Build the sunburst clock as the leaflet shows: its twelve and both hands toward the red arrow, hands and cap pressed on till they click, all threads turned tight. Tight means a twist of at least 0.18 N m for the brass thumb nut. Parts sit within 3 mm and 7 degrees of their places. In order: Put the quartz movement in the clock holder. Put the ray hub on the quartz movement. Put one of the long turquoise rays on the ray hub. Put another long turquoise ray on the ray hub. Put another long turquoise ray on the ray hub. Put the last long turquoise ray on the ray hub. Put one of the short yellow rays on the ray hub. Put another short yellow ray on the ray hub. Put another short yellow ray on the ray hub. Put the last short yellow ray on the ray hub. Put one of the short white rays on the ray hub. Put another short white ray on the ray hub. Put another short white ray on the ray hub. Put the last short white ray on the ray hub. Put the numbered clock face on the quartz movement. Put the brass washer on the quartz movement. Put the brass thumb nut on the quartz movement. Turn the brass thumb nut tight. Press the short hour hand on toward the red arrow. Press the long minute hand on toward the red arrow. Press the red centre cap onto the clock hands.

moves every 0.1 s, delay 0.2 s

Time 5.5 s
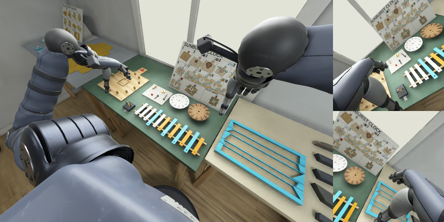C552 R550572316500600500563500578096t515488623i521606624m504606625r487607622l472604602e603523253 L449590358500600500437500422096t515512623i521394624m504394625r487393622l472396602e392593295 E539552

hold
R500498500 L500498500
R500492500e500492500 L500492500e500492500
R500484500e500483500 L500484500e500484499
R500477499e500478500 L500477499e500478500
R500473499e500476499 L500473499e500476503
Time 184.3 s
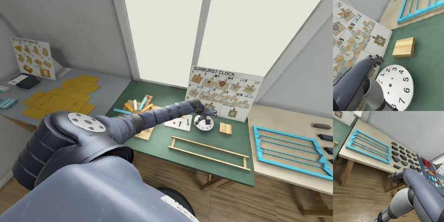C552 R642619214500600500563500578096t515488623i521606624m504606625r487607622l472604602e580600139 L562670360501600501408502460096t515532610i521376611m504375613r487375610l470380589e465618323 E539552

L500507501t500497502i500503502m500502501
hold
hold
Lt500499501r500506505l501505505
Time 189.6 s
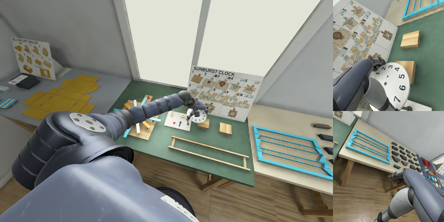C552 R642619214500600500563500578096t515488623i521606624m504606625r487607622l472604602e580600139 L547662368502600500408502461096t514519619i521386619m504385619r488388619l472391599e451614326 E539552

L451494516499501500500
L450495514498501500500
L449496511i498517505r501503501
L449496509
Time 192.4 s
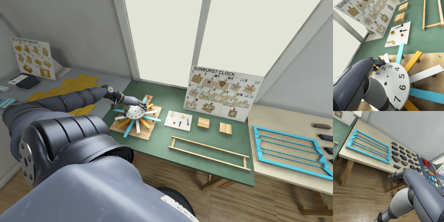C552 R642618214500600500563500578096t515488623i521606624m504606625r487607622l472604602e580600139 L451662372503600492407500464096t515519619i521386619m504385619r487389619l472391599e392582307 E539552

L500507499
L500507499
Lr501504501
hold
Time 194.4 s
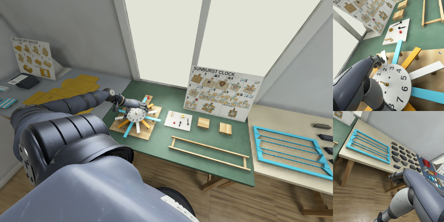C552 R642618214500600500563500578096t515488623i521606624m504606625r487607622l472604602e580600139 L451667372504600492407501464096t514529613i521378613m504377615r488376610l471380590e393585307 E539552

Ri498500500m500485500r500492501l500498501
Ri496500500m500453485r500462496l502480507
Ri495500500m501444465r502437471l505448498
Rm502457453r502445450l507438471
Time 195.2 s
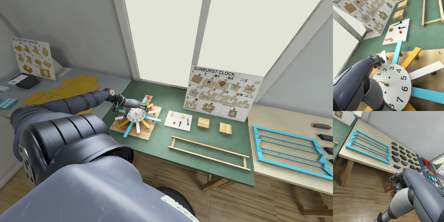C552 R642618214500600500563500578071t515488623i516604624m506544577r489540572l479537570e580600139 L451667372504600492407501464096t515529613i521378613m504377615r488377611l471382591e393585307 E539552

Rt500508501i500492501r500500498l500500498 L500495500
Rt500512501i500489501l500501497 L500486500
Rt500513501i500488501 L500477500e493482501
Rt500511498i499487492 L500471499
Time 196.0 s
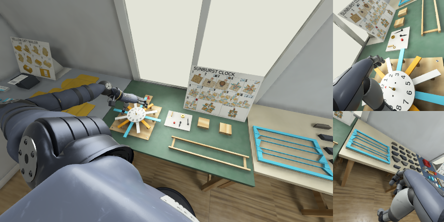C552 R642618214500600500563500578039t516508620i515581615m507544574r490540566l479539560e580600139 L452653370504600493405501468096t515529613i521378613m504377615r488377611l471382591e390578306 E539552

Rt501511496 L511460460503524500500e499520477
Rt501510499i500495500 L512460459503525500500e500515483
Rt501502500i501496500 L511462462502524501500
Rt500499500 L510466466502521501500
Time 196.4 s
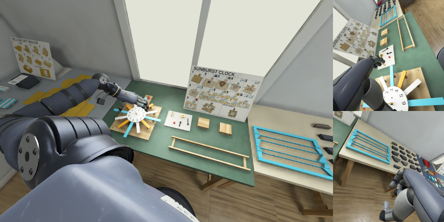C552 R642619214500600500563500578020t517522607i517570608m507544574r490540566l479539560e580600139 L456636355502600497400502500096t515529613i521378613m504377615r488377611l471382591e387583296 E539552

Rt500498500 L508473472501517500500e502506498
Rt500501500 L506481480500512500500e505510500
Rt500503499i500497499m500500499r500500499l500500499 L504489489500507500500e503506501
Rt500503500i499500500m499500500r501500500l501500500 L502496495499503500500e501501502
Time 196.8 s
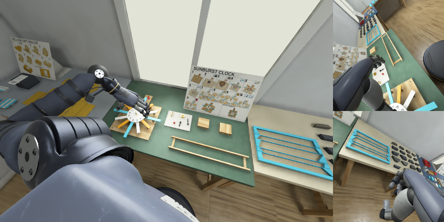C552 R642619214500600500563500578017t517523607i518567608m507544574r490540566l479539560e580600139 L460623341500600500404500528096t515529613i521378613m504377615r488377611l471382591e387585292 E539552

Rr500500501 L501500499499501500500
Rt500501500i500502500r500500501
hold
Rm501500500 B500500502
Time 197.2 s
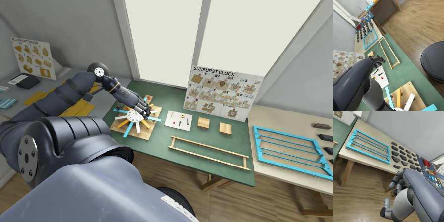C552 R642619214500600500563500578014t517526607i517567608m506544574r490540566l479539560e580600139 L460621339500600500405500532096t515529613i521378613m504377615r488377611l471382591e388587293 E539552

B500500506
B500500513
B500500521
L499500500 B500500528
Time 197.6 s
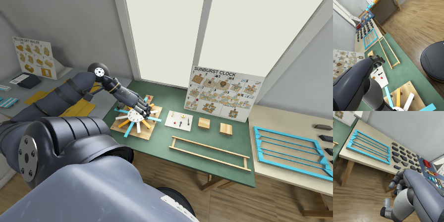C552 R642619214500600500563500578014t517527606i517568608m507544574r490540566l479539560e579600138 L460621340500600500405500532096t515529613i521378613m504377615r488377611l471382591e388587293 E539552

B500500534
R500500501 B500500540
B500500546
L499500500 B500500552
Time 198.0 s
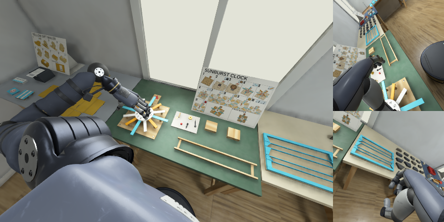C552 R642619214500600500563500578014t517527606i517568608m507544574r490540566l479539560e578600138 L460621339500600500405500532096t515529613i521378613m504377615r488377611l471382591e389587294 E539552

B500500557
B500500562
R499499501 B500500567
B500500572
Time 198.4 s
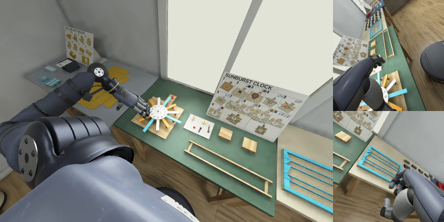C552 R642619214500600500563500578014t517527606i517568608m507544574r490540566l479539560e578600137 L460621339500600500405500532096t515529613i521378613m504377615r488377611l471382591e389587295 E539552

B499500575
R500500500 B499500578
R500500500 L499500499 B500500581
B500500584
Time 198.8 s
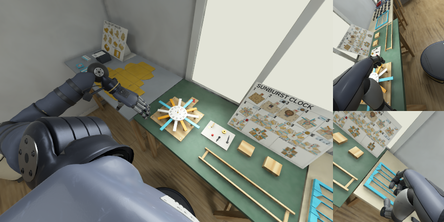C552 R641619214500600500563500578014t517527606i517568608m507544574r490540566l479539560e577600136 L460621339500600500405500532096t515529613i521378613m504377615r488377611l471382591e390587295 E539552

B500500585
B500500586
B500500587
B499500587
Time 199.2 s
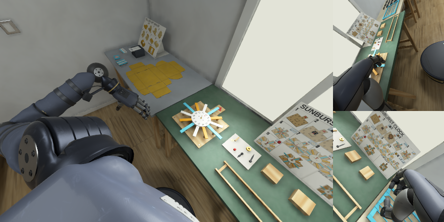C552 R642619214500600500563500578014t517527606i517568608m507544574r490540566l479539560e577600136 L460621339500600500405500532096t515529613i521378613m504377615r488377611l471382591e390587296 E539552

B499500587
B500500585
B500500583
B500500581
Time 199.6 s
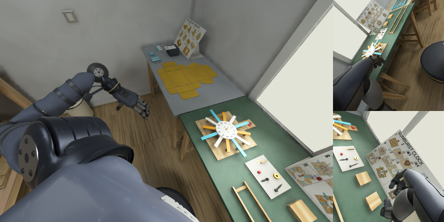C552 R642619214500600500563500578014t517527606i517568608m507544574r490540566l479539560e577600136 L460621339500600500405500532096t515529613i521378613m504377615r488377611l471382591e390587296 E539552

B500500579
B500500575
B499501570
B500501566
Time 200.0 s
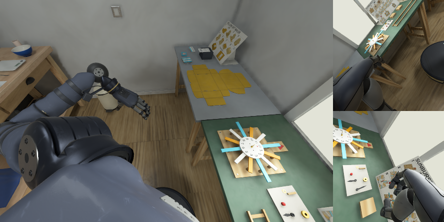C552 R642619214500600500563500578014t517527606i517568608m507544574r490540566l479539560e578600136 L460621339500600500405500532096t515529613i521378613m504377615r488377611l471382591e390587295 E539552

R500500499 B500501562
B500501557
B499501551
B500501545
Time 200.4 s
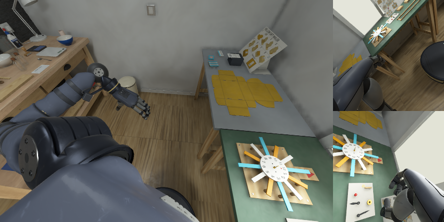C552 R642619214500600500563500578014t517527606i517568608m507544574r490540566l479539560e578600137 L460621339500600500405500532096t515529613i521378613m504377615r488377611l471382591e389587294 E539552

R500500499 L501499500 B500501539
R500500499 B500501532
B499501526
R500500499 B500501519
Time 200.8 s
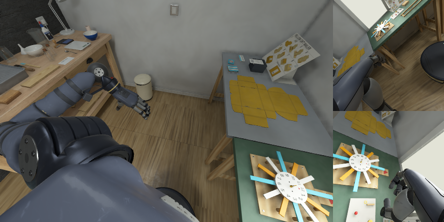C552 R642619214500600500563500578014t517527606i517568608m507544574r490540566l479539560e579600138 L460621339500600500405500532096t515529613i521378613m504377615r488377611l471382591e389587294 E539552

B500501513
R500500499 L501500500
hold
hold
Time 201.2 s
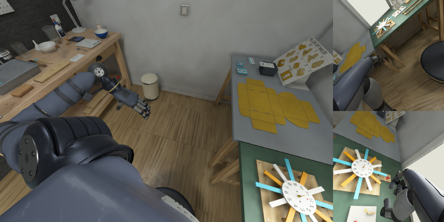C552 R642618214500600500563500578014t517527606i517568608m507544574r490540566l479539560e580600139 L460621339500600500405500532096t515529613i521378613m504377615r488377611l471382591e388587293 E539552

hold
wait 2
B500500500 E499500
E488500
E466501
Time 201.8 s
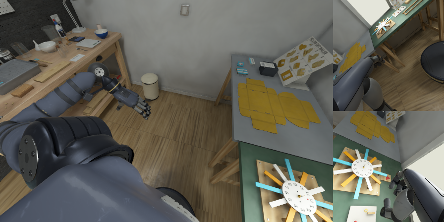C552 R642619214500600500563500578014t517527606i517568608m507544574r490540566l479539560e580600139 L461621339500600500405500532096t515529613i521378613m504377615r488377611l471382591e388587293 E539552

E437502
E406504
E378505
E356505
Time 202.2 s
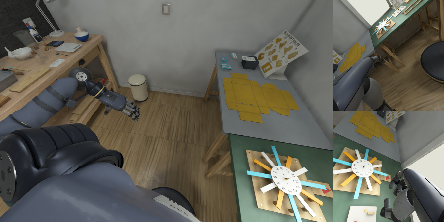C552 R642618236500600500550500587014t517527606i517568608m507544574r490540566l479539560e593600153 L444621332500600500401500517096t515529613i521378613m504377615r488377611l471382591e379587274 E530552

E341506
E335506
E337506
E348505
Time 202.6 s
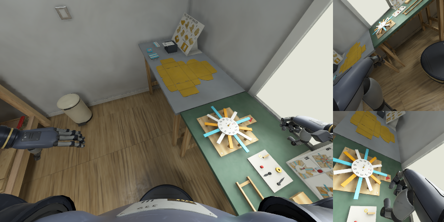C553 R614618317500600500491500600014t517527606i517568608m507544574r490540566l479539560e622600220 L397620281500600500410500457096t515529613i521378613m504377615r488377611l471382591e377586197 E495553

E366505
E391504
E422503
E455502
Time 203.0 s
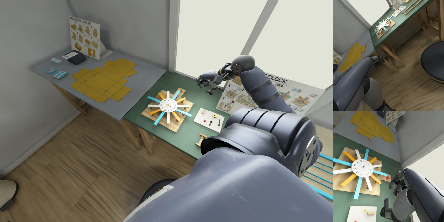C555 R541618368500600500434500575014t517527606i517568608m507544574r490540566l479539560e605599294 L388620209500600500453500412096t515529613i521378613m504377615r488377611l471382591e422586130 E458554

hold
hold
hold
hold
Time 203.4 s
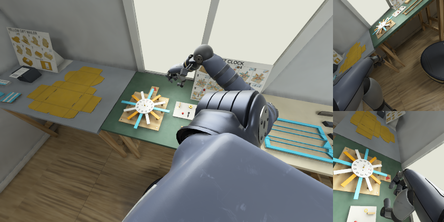C555 R512617373500600500420500559014t517527606i517568608m507544574r490540566l479539560e590599315 L395620186500600500472500404096t515529613i521378613m504377615r488377611l471382591e444585116 E446555

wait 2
R501511500500499500500
R502523501500498500500
R506538504500495500500
R509548507500491500500
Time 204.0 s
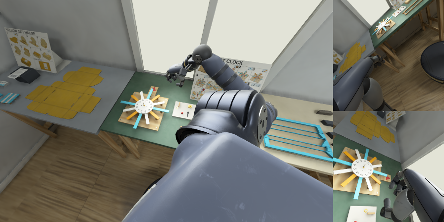C555 R512619373500600500419500559014t517527606i517568608m507544574r490540566l479539560e589600314 L395620186500600500473500404096t515529613i521378613m504377615r488377611l471382591e445585116 E446555

R512555509500489500500
R512557509501488500500
R511558508501489501500
R509557506501491501500
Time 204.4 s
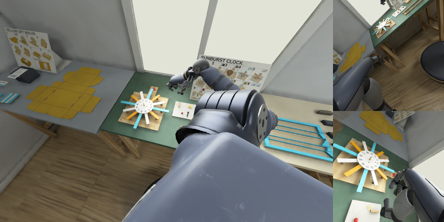C555 R515638376500600499413501549014t517527606i517568608m507544574r490540566l479539560e589603309 L395620186500600500473500404096t515529613i521378613m504377615r488377611l471382591e445585116 E446555

R506553504500494500500
R503547502500497500500
R501535501501499500500
R500523500
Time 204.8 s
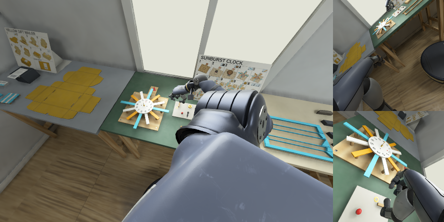C555 R519662378500600499407500537014t517527606i517568608m507544574r490540566l479539560e586607307 L395620186500600500473500404096t515529613i521378613m504377615r488377611l471382591e445585116 E446555

R500511500
hold
hold
hold
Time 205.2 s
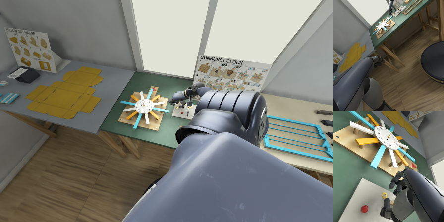C555 R519673379500600500407500536014t517527606i517568608m507544574r490540566l479539560e583611307 L395620186500600500473500404096t515529613i521378613m504377615r488377611l471382591e445585116 E446555

R501503499
R501507499500499500500
R500510499
R500509499
hold
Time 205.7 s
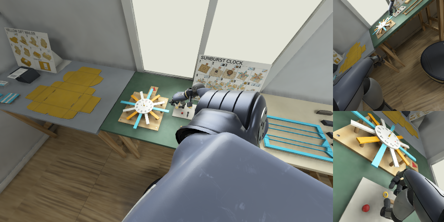C555 R519675378500600500406500535014t517527606i517568608m507544574r490540566l479539560e583611306 L395620186500600500473500404096t515529613i521378613m504377615r488377611l471382591e445585116 E446555

hold
hold
Rt500505500i500496500
hold
Ri500496500
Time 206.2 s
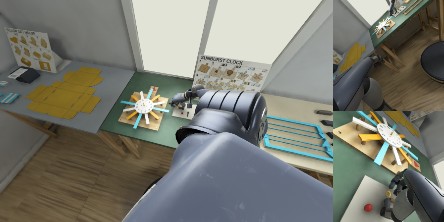C555 R519677378500600500406500535014t517527606i517568607m507544574r490540566l479539560e582612306 L395620186500600500473500404096t515529613i521378613m504377615r488377611l471382591e445585116 E446555

Ri501496500
Ri500496500
Rt500501500i500496500
Rt500502500i500496500
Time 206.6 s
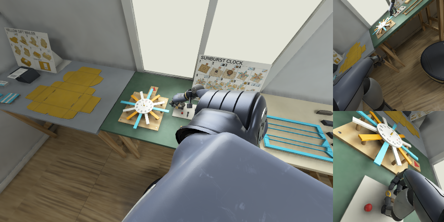C555 R519677378500600500406500535007t517531606i518563607m507544574r490540566l479539560e582612306 L395620186500600500473500404096t515529613i521378613m504377615r488377611l471382591e445585116 E446555

Rt501503500i501496500
Rt501504500i501496500
Rt501500500i500499500
R500501500t500502498i500498498m500500498r500500498l500500498
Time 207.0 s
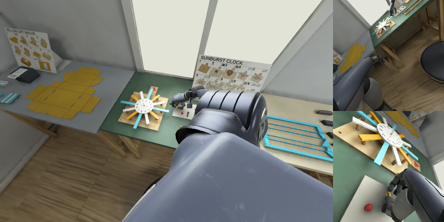C555 R519677378500600500406500535003t517533606i518559608m507544574r490540566l479539560e582612306 L395620186500600500473500404096t515529613i521378613m504377615r488377611l471382591e445585116 E446555

Rt500503498i500497498m500500497r500500497l500500497
Rt500504498i500496498m500500497
Ri501496499m500500497r500500497l501500497
Rm500500497r500500497
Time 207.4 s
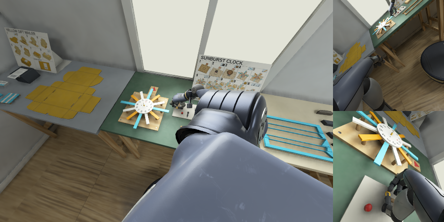C555 R519677378500600500406500535003t517533606i518559607m507544573r490540565l479539558e582612306 L395620186500600500473500404096t515529613i521378613m504377615r488377611l471382591e445585116 E446555

Rm500500497l500500498
Rm500500497r500500497l500500498
R500499500
R500496500m500500497r500501498l500501498
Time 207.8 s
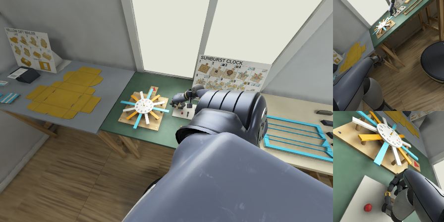C555 R519677378500600500406500535003t517533607i519558608m507544569r490540561l479539555e582612306 L395620186500600500473500404096t515529613i521378613m504377615r488377611l471382591e445585116 E446555

R500492500
R500491500
R500494500m500501499r499501499l500501499
R500497500
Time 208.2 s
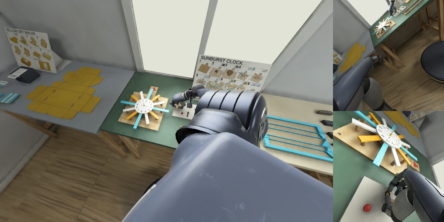C555 R519675378500600500406500535003t517533607i519558608m507544565r490540559l479540553e583611306 L395620186500600500473500404096t515529613i521378613m504377615r488377611l471382591e445585116 E446555

hold
Rr500501499
hold
R497494500
R492484500500501500500
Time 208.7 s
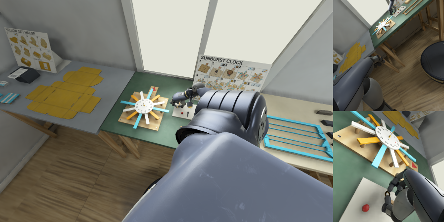C555 R519674378500600500406500535003t517533607i519558608m507545564r490541558l478541552e584611306 L395620186500600500473500404096t515529613i521378613m504377615r488377611l471382591e445585116 E446555

R480475499500502499500
R462471499500504499500
R447474498500505500500
R439480498500506501500
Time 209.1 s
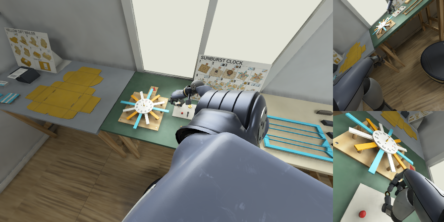C555 R515668378500600500407500537003t517533607i519558608m507545564r490542557l478541552e584610308 L395620186500600500473500404096t515529613i521378613m504377615r488377611l471382591e445585116 E446555

R436485498500506500500e462518519
R435489498500507500500e454520517
R438492498500506501500e452519514
R442495497500506501500
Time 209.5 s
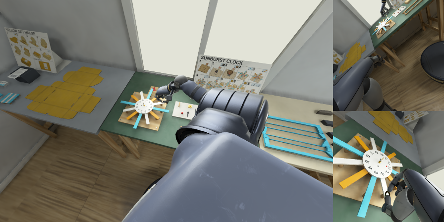C555 R491659377501600500410500544003t517533607i519558608m507545564r490542557l478541552e572614316 L395620186500600500473500404096t515529613i521378613m504377615r488377611l471382591e445585116 E446555

R455499498500505500500
R472505499
R487507499
hold
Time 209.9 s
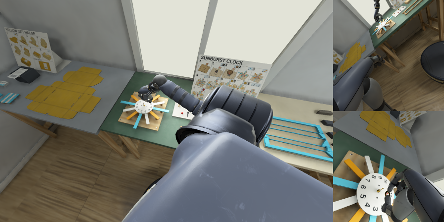C555 R467657376500600500414501552003t517533606i519558608m507545564r490542557l478541552e553621321 L395620186500600500473500404096t515529613i521378613m504377615r488377611l471382591e445585116 E446555

R500501500
hold
hold
R501506499
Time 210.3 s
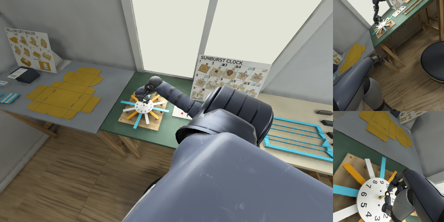C555 R464659376501600500415501552003t517533606i519558608m507545564r490542557l478541552e550622321 L395620186500600500473500404096t515529613i521378613m504377615r488377611l471382591e445585116 E446555

R501513499
R501516500
R501514500
R500509500
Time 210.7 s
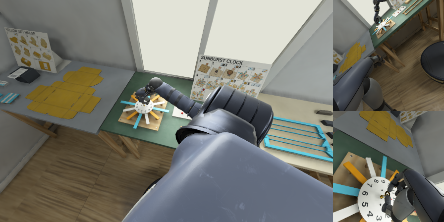C555 R464661376500600500415500552003t517533606i519558608m507545564r490542557l478541552e550623320 L395620186500600500473500404096t515529613i521378613m504377615r488377611l471382591e445585116 E446555

R500505500
R500502500
hold
Ri500495497
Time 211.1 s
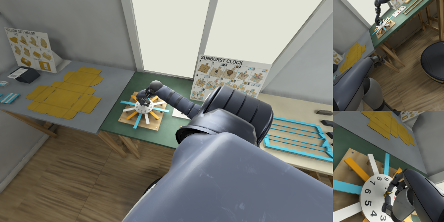C555 R464665376500600500415500552003t517533607i519558608m507545564r490542557l478541552e550623319 L395620186500600500473500404096t515529613i521378613m504377615r488377611l471382591e445585116 E446555

hold
hold
R500503500
R500506500
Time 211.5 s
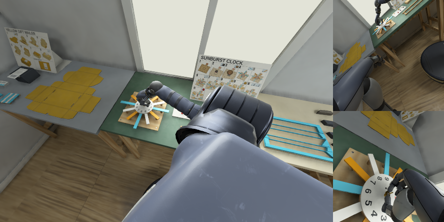C555 R464666376500600500415500552003t517533607i518558608m507545564r490542557l478541552e550623319 L395620186500600500473500404096t515529613i521378613m504377615r488377611l471382591e445585116 E446555

R500505500
hold
hold
Rt500503499i501497498
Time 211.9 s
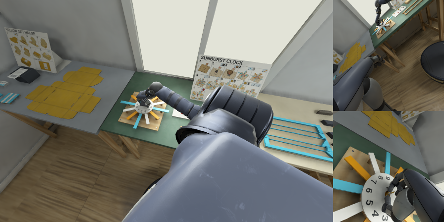C555 R464667376500600500415500552003t517533607i518558608m507545564r490542557l478541552e550624319 L395620186500600500473500404096t515529613i521378613m504377615r488377611l471382591e445585116 E446555

Rt500501500i500499500
Rt500499500i500501500
Rt500498500i499503500
Rt500496500i499504500
